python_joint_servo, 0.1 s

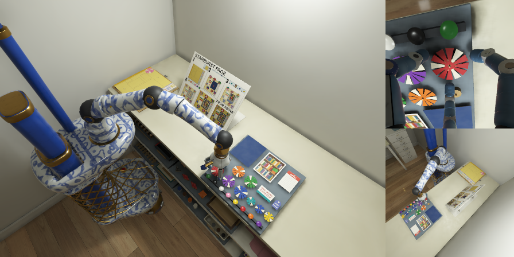R joints 47 63 -33 55 30 70 -125, 354 -544 42, 0 0 -100, 65 76 0, 69, tips 0 -43 146, 37 21 146, -37 22 146. Torso joints 487. Base. Camera -63 -812 983, 42 45 -79, 73 -68 0
arm.servo_j([0.828, 1.091, -0.568, 0.955, 0.529, 1.218, -2.183])
arm.gripper.move(0.069)
arm.move_thumb(0.000, -0.043, 0.146)
arm.move_index(0.037, 0.021, 0.146)
arm.move_middle(-0.037, 0.022, 0.146)
torso.move(0.487)
base.move(0.000, 0.000, 0.000)

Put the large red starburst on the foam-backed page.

arm.gripper.move(0.058)
arm.move_thumb(0.000, -0.035, 0.146)
arm.move_index(0.030, 0.017, 0.146)
arm.move_middle(-0.030, 0.018, 0.146)
